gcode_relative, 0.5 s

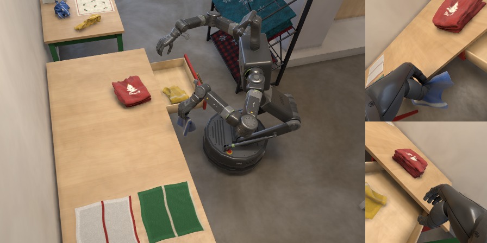R 606 -192 882, 17 11 -98, 82 53 21, 44, tips 15 17 125, 21 76 126, 4 76 126, -13 77 122, -28 80 109. L 461 347 884, -12 -3 -99, -97 -20 12, 0, tips 14 -44 122, 16 -59 125, 4 -58 126, -13 -52 122, -28 -54 110. Base. Camera 563 1588 2383, -4 -62 -78, -100 0 6

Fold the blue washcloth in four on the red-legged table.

T1 G91 G1 X0.0 Y0.0 Z0.0 A0.0 B0.0 C0.0 S44.4
T2 G91 G1 X13.7 Y-1.2 Z-33.8 A-1.1 B7.4 C5.4 S0.0
